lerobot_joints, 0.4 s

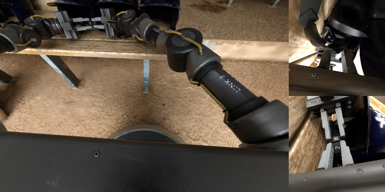R joints 90 -21 -108 26 6 26 -151, 709 302 56, 30 94 -16, 29 7 95, 18. L joints 92 58 -105 73 10 45 -161, 701 339 57, 50 -86 -9, 30 7 95, 22. Torso joints 73. Head 4 59. Camera 118 5 323, 51 3 -86, 7 -100 0
{"right_j1.pos": 89.7, "right_j2.pos": -21.1, "right_j3.pos": -108.2, "right_j4.pos": 25.9, "right_j5.pos": 5.8, "right_j6.pos": 25.8, "right_j7.pos": -151.4, "right_grip.pos": 16, "left_j1.pos": 92.1, "left_j2.pos": 58.2, "left_j3.pos": -105.3, "left_j4.pos": 73.4, "left_j5.pos": 10.0, "left_j6.pos": 44.7, "left_j7.pos": -161.5, "left_grip.pos": 20, "t1.pos": 72.9, "pan.pos": 3.8, "tilt.pos": 59.0}

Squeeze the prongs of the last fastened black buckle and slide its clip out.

{"right_j1.pos": 90.3, "right_j2.pos": -19.9, "right_j3.pos": -108.6, "right_j4.pos": 27.1, "right_j5.pos": 5.1, "right_j6.pos": 24.1, "right_j7.pos": -151.2, "right_grip.pos": 0, "left_j1.pos": 92.2, "left_j2.pos": 59.1, "left_j3.pos": -105.3, "left_j4.pos": 73.4, "left_j5.pos": 10.1, "left_j6.pos": 44.6, "left_j7.pos": -161.5, "left_grip.pos": 0, "t1.pos": 72.9, "pan.pos": 3.8, "tilt.pos": 59.0}
